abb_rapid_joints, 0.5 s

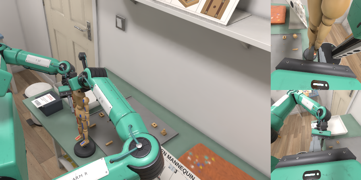R joints 107 6 -86 102 -56 40 -20, 376 257 1169, -27 77 -58, 94 33 0, 0. L joints 72 92 -75 132 -44 58 -65, 372 266 1011, -1 -80 -60, -100 1 1, 13. Torso joints 591. Base. Camera 247 -639 1795, 34 73 -60, 92 -39 5
T_ROB_R: MoveAbsJ [107.0,6.4,-85.7,101.9,-55.7,39.6,-20.5], vmax, fine, tool0;
T_ROB_R: g_MoveTo 0.0;
T_ROB_L: MoveAbsJ [72.0,92.3,-74.7,131.9,-44.5,58.2,-65.3], vmax, fine, tool0;
T_ROB_L: g_MoveTo 13.2;
Set_torso [590.9];
Set_base [0.0,0.0,0.0];

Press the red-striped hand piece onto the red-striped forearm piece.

T_ROB_R: MoveAbsJ [106.6,6.3,-86.2,102.1,-56.2,39.1,-20.5], vmax, fine, tool0;
T_ROB_L: MoveAbsJ [72.4,92.9,-74.1,131.9,-43.1,58.5,-65.2], vmax, fine, tool0;
T_ROB_L: g_MoveTo 0.0;
Set_base [0.1,0.1,0.0];
